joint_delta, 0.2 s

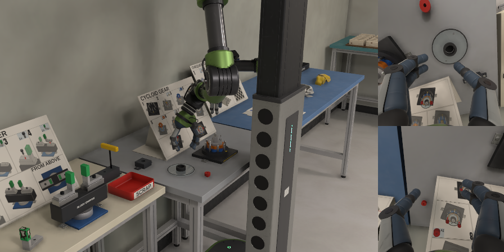R joints -20 -27 114 -40 -91 -84, 290 -219 133, 0 0 -100, -26 97 0, 81, tips 0 -50 145, 12 49 147, -12 48 147. L joints -45 -40 115 -38 -88 -68, 189 205 101, 0 -1 -100, 49 87 -1, 50, tips 0 34 145, 12 -33 147, -12 -33 147. Torso joints 842. Base. Camera -832 1705 856, 52 -78 -35, -83 -56 0

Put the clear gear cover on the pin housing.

R500501499500500500499t500500500i500499500m500500500 L638525426490541522501t500500500i500500500m500500500 B500500500
